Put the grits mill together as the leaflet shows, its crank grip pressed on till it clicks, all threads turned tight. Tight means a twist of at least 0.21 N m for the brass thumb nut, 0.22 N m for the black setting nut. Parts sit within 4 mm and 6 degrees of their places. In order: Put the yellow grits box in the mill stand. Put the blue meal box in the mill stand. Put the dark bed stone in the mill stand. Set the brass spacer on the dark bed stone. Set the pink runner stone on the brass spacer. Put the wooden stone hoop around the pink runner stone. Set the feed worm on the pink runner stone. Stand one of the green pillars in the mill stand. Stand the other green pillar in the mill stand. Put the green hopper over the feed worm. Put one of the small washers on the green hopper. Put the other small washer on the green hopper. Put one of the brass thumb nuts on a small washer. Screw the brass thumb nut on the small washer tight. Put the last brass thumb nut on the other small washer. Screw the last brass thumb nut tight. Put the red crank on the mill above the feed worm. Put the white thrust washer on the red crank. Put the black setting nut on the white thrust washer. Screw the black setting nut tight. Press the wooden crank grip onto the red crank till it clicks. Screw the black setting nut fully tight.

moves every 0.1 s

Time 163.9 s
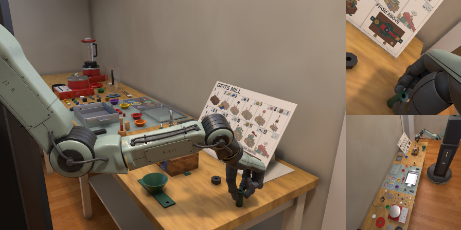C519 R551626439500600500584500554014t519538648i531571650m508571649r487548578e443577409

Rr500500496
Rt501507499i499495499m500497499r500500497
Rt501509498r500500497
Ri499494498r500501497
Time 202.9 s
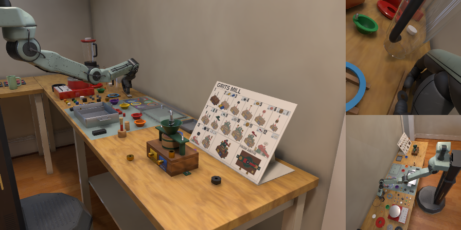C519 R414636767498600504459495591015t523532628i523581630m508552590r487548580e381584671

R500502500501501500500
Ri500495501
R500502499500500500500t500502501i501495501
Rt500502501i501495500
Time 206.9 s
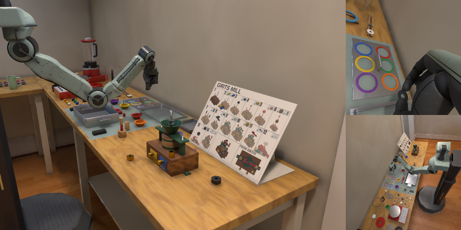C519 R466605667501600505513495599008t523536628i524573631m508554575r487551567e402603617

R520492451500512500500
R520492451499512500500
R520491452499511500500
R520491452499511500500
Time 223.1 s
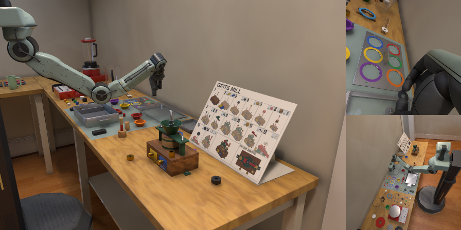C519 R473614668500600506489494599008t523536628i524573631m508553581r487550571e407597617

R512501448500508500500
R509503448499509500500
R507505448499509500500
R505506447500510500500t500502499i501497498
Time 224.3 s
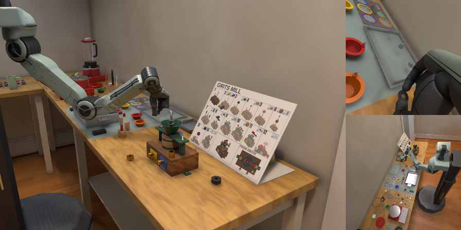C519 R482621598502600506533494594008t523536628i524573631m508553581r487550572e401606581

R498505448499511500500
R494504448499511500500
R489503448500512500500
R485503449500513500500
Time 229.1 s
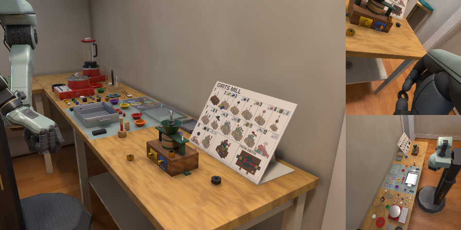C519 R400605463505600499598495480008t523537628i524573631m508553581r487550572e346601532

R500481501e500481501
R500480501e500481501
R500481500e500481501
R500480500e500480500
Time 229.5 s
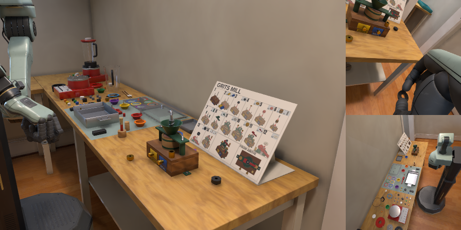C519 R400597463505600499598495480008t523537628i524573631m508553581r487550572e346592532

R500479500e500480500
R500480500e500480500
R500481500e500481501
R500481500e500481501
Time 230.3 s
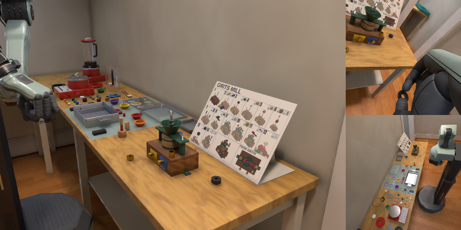C519 R400579463505600499598495480008t523537628i524573631m508553581r487550572e346574532

R500480500e500480501
R500482500e499481502
R500487501e499484503
R500493501e499491503
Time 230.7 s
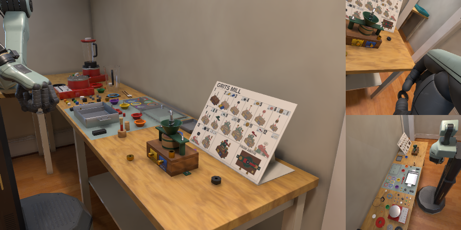C519 R400572463505600499598495480008t523537628i524573631m508553581r487550572e346566532

hold
hold
hold
hold
R499499500
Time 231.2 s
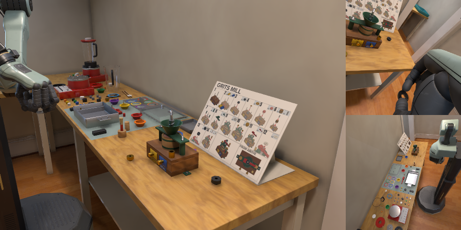C519 R400572463505600499598495480008t523537628i524573631m508553581r487550572e346565533

B500500502
B499500506
B499500511
B498500515
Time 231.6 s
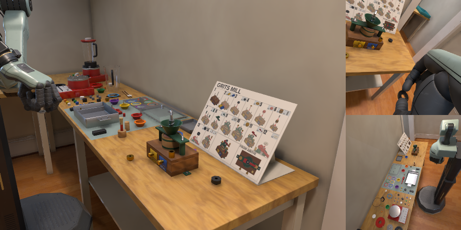C519 R402572465505600499598495482008t523537628i524573631m508553581r487550572e346565533

B498500520
B497500524
R501500501 B496500528
Rt499501500i501497498m500500501 B496500532
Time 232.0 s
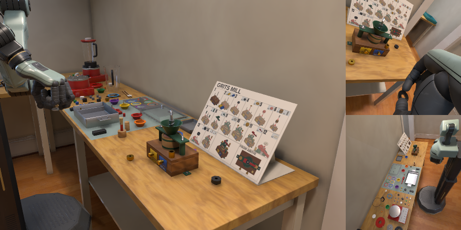C519 R410572472505600500599495490008t523537628i524573631m508553581r487550572e349565535

B496500536
B495500540
B495500544
R500499500 B494500547
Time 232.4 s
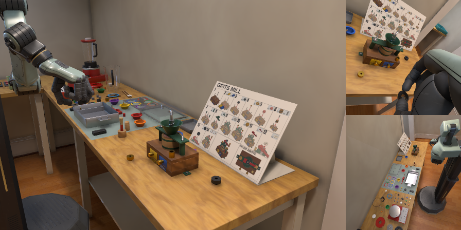C519 R422572484505600500600495502008t522536629i524573631m508553582r487550572e353565539

B494500550
B493500554
B493500557
B493500559
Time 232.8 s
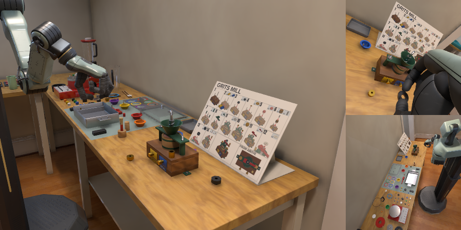C519 R435572502505600501598495519008t522536629i524573631m508553582r487550572e358565545

B493500561
R500500501 B492499564
B492499566
B492499567
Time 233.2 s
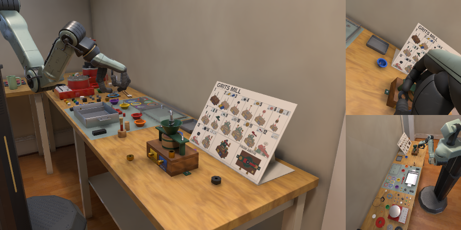C519 R447572527505600502593495538008t522536629i524573631m508553582r487550572e363565553

B492499568
B491499569
B491499570
B491499570
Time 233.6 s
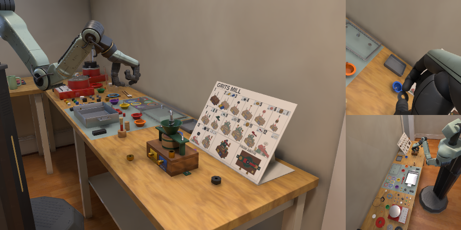C519 R453572555504600503582495557008t522536629i524573631m508553582r487550572e366565563

B492499570
B492499570
B491499571
B491499570
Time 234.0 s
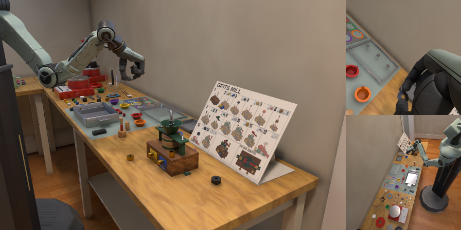C519 R454572585503600504568495573008t522536629i524573631m508553582r487550572e367565573

Rt501502498 B492499569
B492499567
B492499566
B492499564
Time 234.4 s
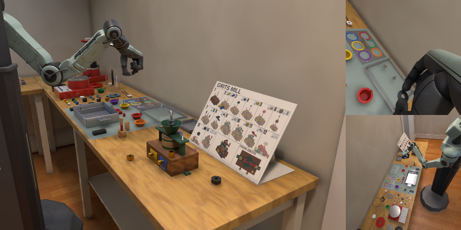C519 R448572612503600504552495585008t523536628i524573631m508553582r487550572e365565583

B493499562
B493499560
B493499557
B493499554
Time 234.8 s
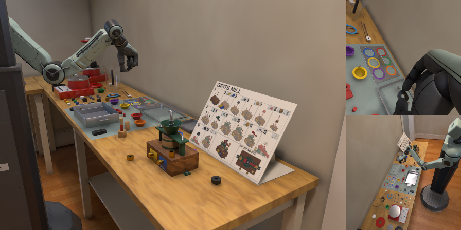C519 R439572635502600505535495593008t523536628i524573631m508553582r487550572e362565591

B494499551
B495499548
B495499545
B495499542
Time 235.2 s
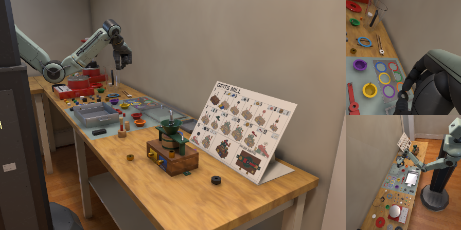C519 R428572651501600505522495598008t523536628i524573631m508553582r487550572e359565597

B495499538
B496499534
R501499499 B497499530
B498499526
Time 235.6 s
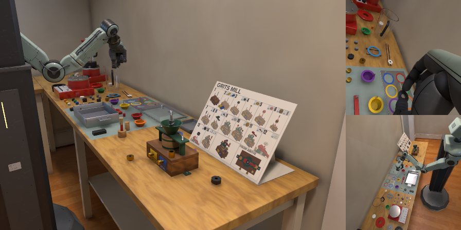C519 R420572662501600505512495599008t523536628i524573631m508553582r487550572e356565601

R500500500 B498499521
B498499517
R500500499 B498499513
B499499509
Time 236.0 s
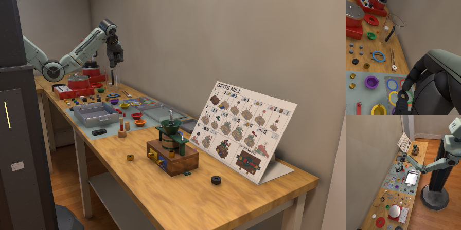C519 R416572666500600505507495600008t523536628i524573631m508553582r487550572e355565603

hold
B495499496
R500500500 B484500484
B471500468
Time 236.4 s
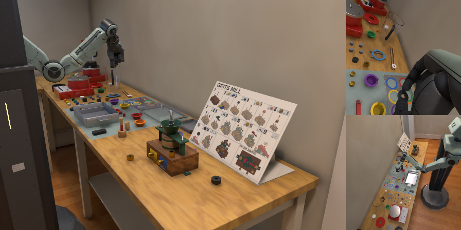C519 R419572662501600504508495600008t523536628i524573631m508553582r487550572e357565601

R504499495t500502499i500497499 B460501453
R504499495 B451503444
R502500497 B447503440
B448503442
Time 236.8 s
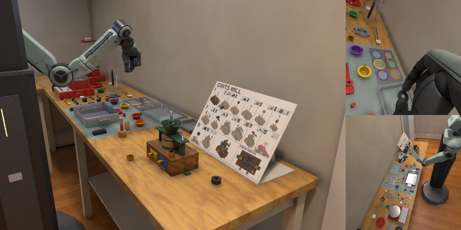C519 R448572626501600505523495597008t523537628i524573631m508553582r487550572e374565578

R498499500 B452503446
B459503453
B469503465
B481502479
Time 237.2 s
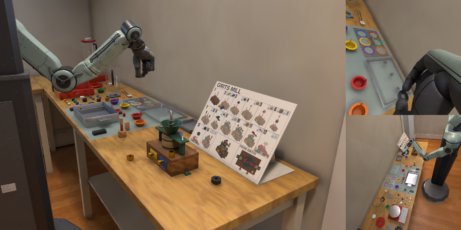C519 R465572595501600505535494594008t523536628i524573631m508553582r487550572e387565554

R498500504 B493502492
B500502494
R498500504 B501502487
B500502476
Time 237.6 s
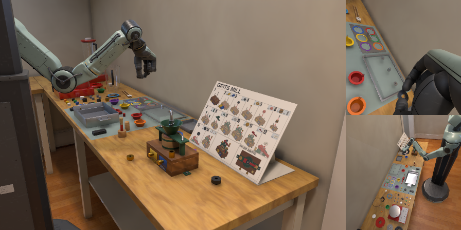C519 R467572592502600504538495592008t523537628i524573631m508553582r487550572e389565551

B500502467
R501500497 B500502459
B500502451
R499499500 B500502446
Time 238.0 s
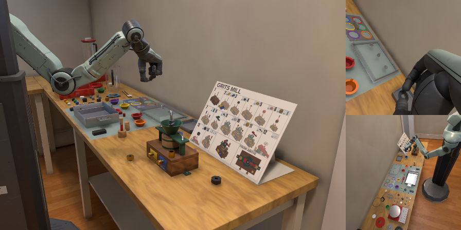C519 R475572572502600504550495587008t523537628i524573631m508553582r487550572e392565543

R500499499 B500502441
B500502438
B500502436
B500502436
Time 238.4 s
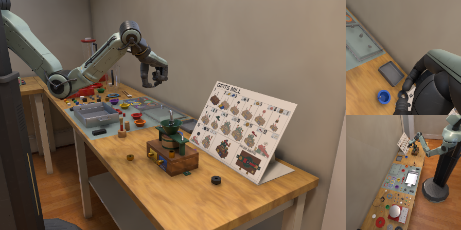C519 R481572542503600504565495575008t523537628i524573631m508553582r487550572e394565531

B500502436
B501502438
B501502441
B500502446
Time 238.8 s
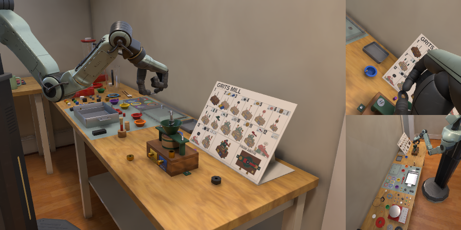C519 R482572514504600503578495562008t523537628i524573631m508553582r487550572e394565519

B500502452
B501502461
R500500501 B501502468
B501502475
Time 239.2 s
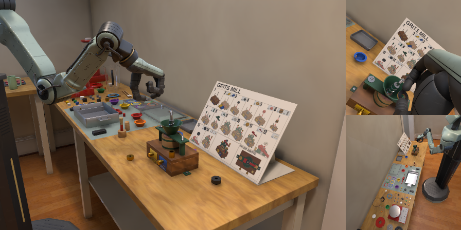C519 R480572496504600503585495553008t523537628i524573631m508553582r487550572e393565510

B501502484
R500500501
hold
hold
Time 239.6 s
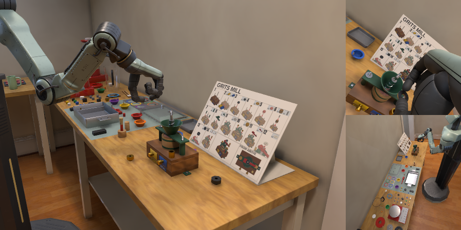C519 R479572494504600503586495551008t523537628i524573631m508553582r487550572e393565509

hold
hold
R508505499 B500500500
R518510499
R527516498500499500500
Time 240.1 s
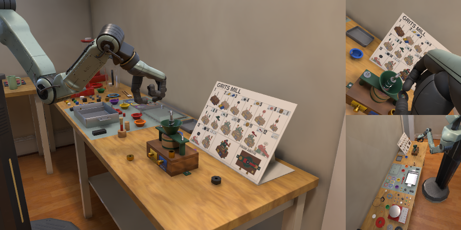C519 R483574494504600503586495551008t523537628i524573631m508553582r487550572e394564509

R533520497t499502499
R534526497m500500499
R534529497499499499500t500503498i501496498m500500498r500500498
R532531498i501495498m500500497r500501497
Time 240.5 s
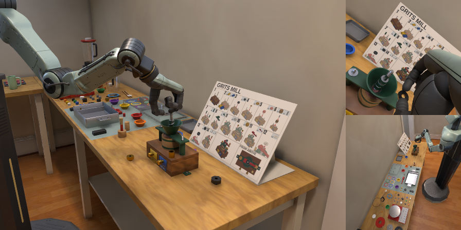C519 R498585493503600503585496553008t522537628i524574631m508553581r487550572e401558509

R528531498499499498500t500504498m500500497
R523528498m500501497r500501498
R519523498
R512518498m500500498r500500499
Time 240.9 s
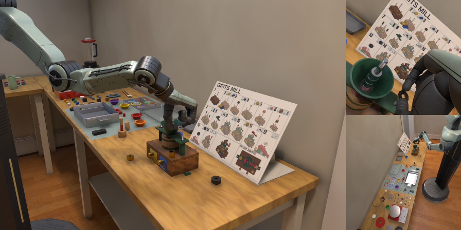C519 R508598492504600503584495554008t522537628i524574631m508554577r487552569e407551508

R505514499
R501508500500500499500
Rt500503499i500496498
Rt500501500i500497499m500500502r500500501
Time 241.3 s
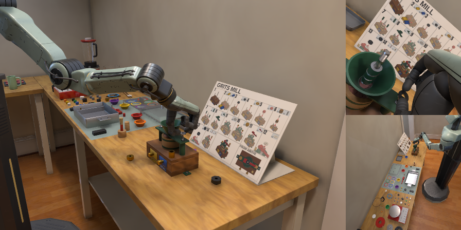C519 R510602492505600503584495554008t522537628i524574631m508554576r487551568e407550508

Rt500501499m500500504r500499502
R500500499r500499503
R500502499m500499503r500499503
R500504499499500499500
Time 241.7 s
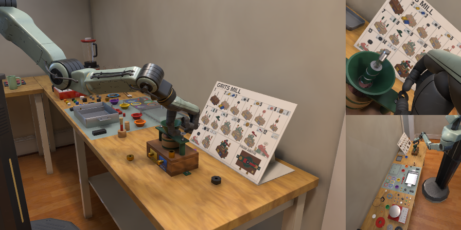C519 R510602492505600503584494554008t522536628i524573631m508553580r487550571e407550508

R500505499
R500504500
R500504500
R499504500
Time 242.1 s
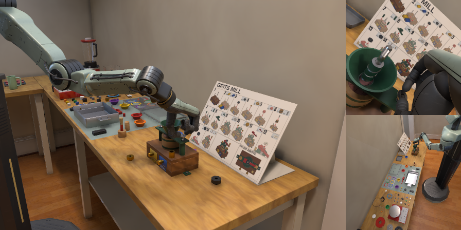C519 R510604492506600502584494554007t522537628i524573631m508552581r487550572e407551508

R499503500t501502500i501497499m500500501r500500501
hold
hold
hold
